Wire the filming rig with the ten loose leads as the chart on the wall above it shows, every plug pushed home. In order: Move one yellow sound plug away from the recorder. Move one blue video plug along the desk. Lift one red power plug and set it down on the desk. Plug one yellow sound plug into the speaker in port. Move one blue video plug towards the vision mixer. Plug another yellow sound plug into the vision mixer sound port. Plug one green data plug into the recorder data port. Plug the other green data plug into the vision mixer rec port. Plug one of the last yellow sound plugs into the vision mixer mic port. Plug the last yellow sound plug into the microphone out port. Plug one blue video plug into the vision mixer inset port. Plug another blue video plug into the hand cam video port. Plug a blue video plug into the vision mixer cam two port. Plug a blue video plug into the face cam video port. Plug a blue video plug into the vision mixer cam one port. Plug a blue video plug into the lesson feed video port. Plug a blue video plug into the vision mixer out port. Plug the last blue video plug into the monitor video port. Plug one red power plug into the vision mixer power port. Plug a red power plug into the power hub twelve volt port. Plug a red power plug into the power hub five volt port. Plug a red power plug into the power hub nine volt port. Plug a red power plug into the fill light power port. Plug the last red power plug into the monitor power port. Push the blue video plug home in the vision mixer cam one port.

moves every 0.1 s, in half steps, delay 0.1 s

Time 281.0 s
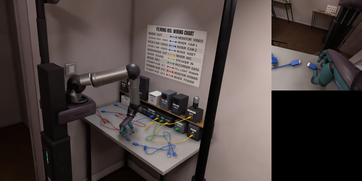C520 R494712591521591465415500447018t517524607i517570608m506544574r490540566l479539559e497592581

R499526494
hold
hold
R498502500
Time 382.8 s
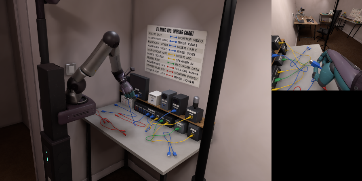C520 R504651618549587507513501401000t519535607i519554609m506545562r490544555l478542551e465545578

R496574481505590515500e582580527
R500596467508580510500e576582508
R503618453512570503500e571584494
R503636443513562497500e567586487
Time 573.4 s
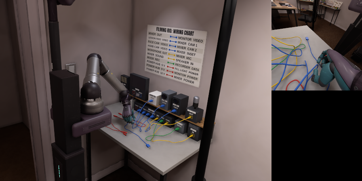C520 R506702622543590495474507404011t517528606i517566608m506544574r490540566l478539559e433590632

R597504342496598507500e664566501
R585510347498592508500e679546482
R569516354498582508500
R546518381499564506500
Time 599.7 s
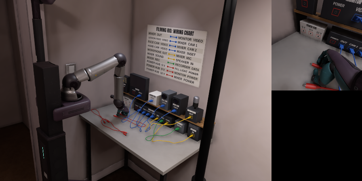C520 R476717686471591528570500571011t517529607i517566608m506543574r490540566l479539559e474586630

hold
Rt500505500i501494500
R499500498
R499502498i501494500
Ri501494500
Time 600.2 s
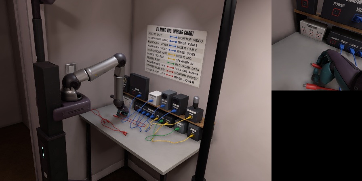C520 R476717687471591528570500571006t517532607i518562608m506543574r490540566l479539559e474586630

Ri501494500
Rt500502500i500494500
R500504498t500499499i500499499
R499504498t501510494i502490493m500500498r500500498l500500499
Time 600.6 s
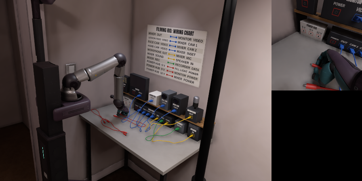C520 R476717687471591529570500571001t518533607i519556609m506544574r490540566l479539559e474586630

Rt502520487i504482486m500500497r500500497l500500497
R499500498t503527482i505476480m500500497l501500497
Rm500500497r500500497
R500502498t504527481i506475479m500500497r500500497l501501498
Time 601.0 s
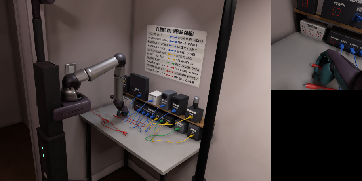C520 R476717687471591529570500571000t518535605i519555607m506544571r490540564l479539557e474586630

Ri506474479m500500497l500500498
R500504498m500500497r500500497l500500498
Rm500500497r500500497l500500498
R500504498
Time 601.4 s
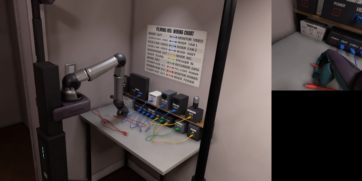C520 R476717687471591529570500571000t518536606i519555608m506544568r491540561l479539555e474586630

Ri507474478m500500497r500501498l500501498
hold
hold
Ri506474478m500501499r499501499l502498502
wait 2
Rr500500499
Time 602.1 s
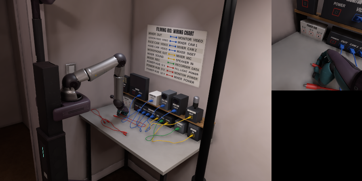C520 R476717687471591529570500571000t518536606i519555608m506545563r490541558l480539554e474586630

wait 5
R500496498
R499486498500502500500
R490470489503512497500
R479456477508526494500
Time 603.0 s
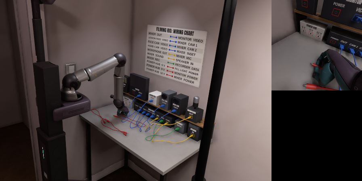C520 R476717687471591529571500571000t518536606i519556608m506545563r490541557l480538554e474586630

R463448458514552485500e426460579
R454448444516578477500
R455456438513596470500
R463468438510604467500
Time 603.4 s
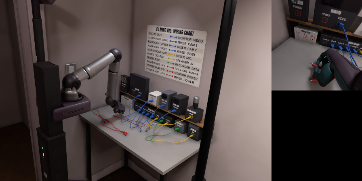C520 R471709682487590541587490549000t518537606i519555608m506545563r490541557l480538554e466580638

R478480444503608472500
R490488456499610479500
R506496475496610493500
R522502493499604506500
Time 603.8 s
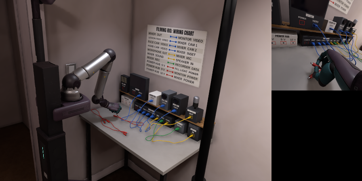C520 R470705675524588540597476494000t518537606i519555608m506545563r490541557l480538554e454583652

R549508520502594517500e524504483
R577512547507582524500
R602516571512568527500
R619518588514558526500
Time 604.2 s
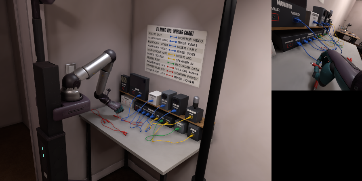C520 R478707678534590526584483448000t518537606i519555608m506545563r490541557l480538554e455584652

R617518587515546522500
R605516578514534518500
R581514558512522511500
R554510539507512506500
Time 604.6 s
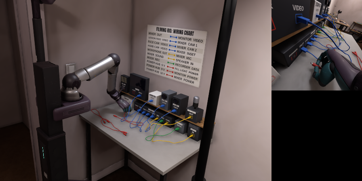C520 R495710691530592525570497428000t518537606i519555608m506545563r490541557l480538554e463590648

R530506521
R514504509
hold
hold
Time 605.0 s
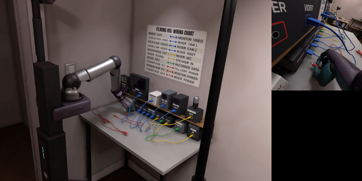C520 R501711695529592526567500426000t518537606i519555608m506545563r490541557l480538554e464594648

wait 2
R503498503
R508498508
R518498521502498500500
R524500528
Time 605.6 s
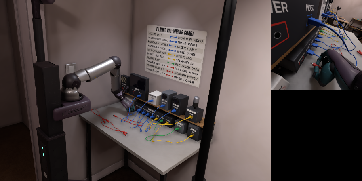C520 R501711696529592526567500426000t518537606i519555608m506545563r490541557l480538554e465595648

R526500531
R524500528
R520496521502500499500
R513496513503500497500
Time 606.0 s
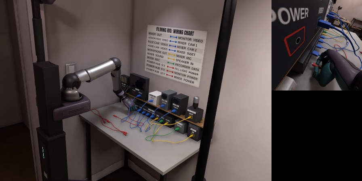C520 R505712700529592526568500426000t518537606i519555608m506545563r490541557l480538554e465598649

R509494506503500495500
R505494503
R505494503503500497500
hold
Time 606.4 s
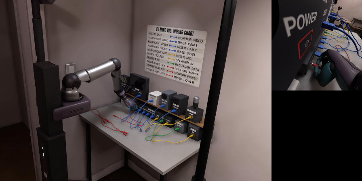C520 R506712702530591527567500426000t518537606i519555608m506545563r490541557l480538554e464599650

hold
hold
hold
R500496498497498503500
R497498495494496507500
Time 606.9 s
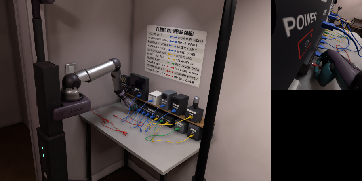C520 R507712702531591528567500426000t518537606i519555608m506545563r490541557l480538554e464599650

R499500494494496509500
R501500494
R503502497
R505502497
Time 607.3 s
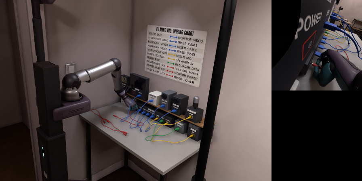C520 R506712702527593526569500427000t518537606i519555608m506545563r490541557l480538554e465599649

R505498497
R502494499
R500494500
R497494503
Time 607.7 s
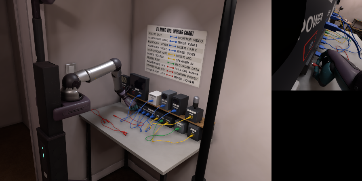C520 R507711702526593525569500427000t518537606i519555608m506545563r490541557l480538554e465599649

R497498505
R497502505
R498504501
R500506500
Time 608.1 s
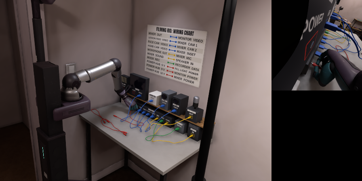C520 R506712702527593525569500427000t518537605i519555608m506545563r490541557l480538554e465599649

R503504497
R503502495
R503498497
R502496500
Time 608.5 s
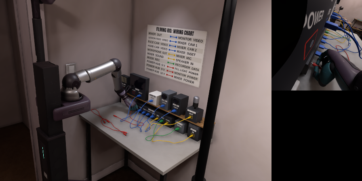C520 R507712702527593526569500427000t519537605i519555608m506545563r490541557l480538554e465599649

R501494502503500497500
R501492504506502493500
R503492505506502493500
R503492503505502495500
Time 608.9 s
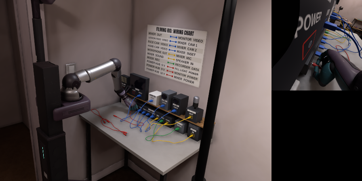C520 R507712702528592527568500427000t518537605i519555608m506545563r490541557l480538554e465599649

hold
hold
hold
hold
R503492503503502497500
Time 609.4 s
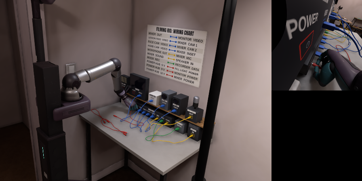C520 R507711702530591528568500426000t518537606i519555608m506545563r490541557l480538554e464599649

R503490503505504495500
R505488505508508492500
R508484508509510490500
R512484511509510490500
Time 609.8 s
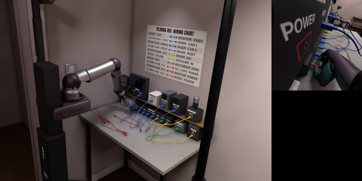C520 R507711702532590529566500425000t517537606i519556608m506545563r490541557l480538554e464599650

R515484514506510493500
R515486514
R515486514503504497500
hold
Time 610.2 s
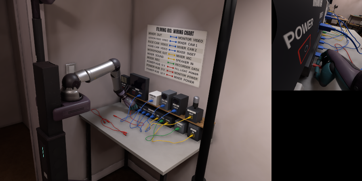C520 R508710703536589529562500422000t515537606i519556609m506545563r490541557l480538554e463600651

hold
R512490509502500499500
hold
hold
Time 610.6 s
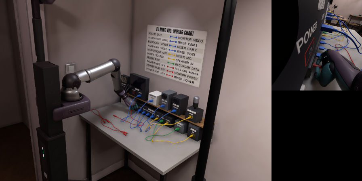C520 R509710704537588529562500421000t515538605i519556609m506545563r490541557l480538554e463600651

R502494500
R499498498
R497500495500500500500
R496502493
hold
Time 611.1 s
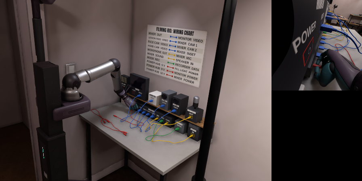C520 R509710704537588530562501421000t516537606i519556609m506545563r490541557l480538554e463600651

hold
hold
Rt504520486i504478484l500500501
Rt501507496i501492496l499500500
Rt500499500i500501500l501500500
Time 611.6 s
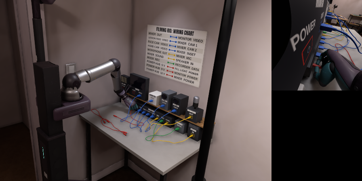C520 R508710703537588529562501421000t517537606i519556609m506545563r490541557l479538554e463600651

Rt500497500i500503500l501500500
Rt500495500i500505500l501500500
Rt500495501i499506499m500499505r500499504l500500503
Rt500497500i499504499m500500506
